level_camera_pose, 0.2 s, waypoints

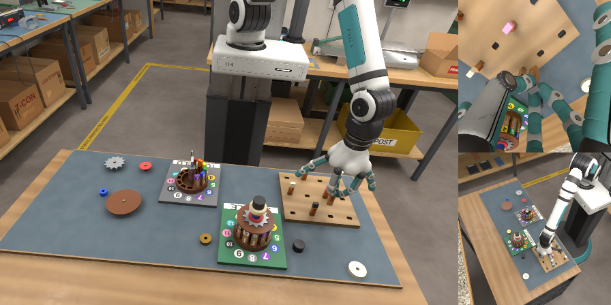R 329 509 539, 0 100 -1, -19 -1 -98, 6, tips 0 -11 146, 98 -32 140, 6 9 147, -7 9 146, -99 -33 140. Base. Camera 639, 5 60 80, 100 -8 0
R582627385500600499481499402006t500500500i500500500m500500500r500500500l500500500 B500500500

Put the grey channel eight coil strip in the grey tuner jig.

R572619386500600500451500413000t500513493i494502503m493491493r507491494l507502504
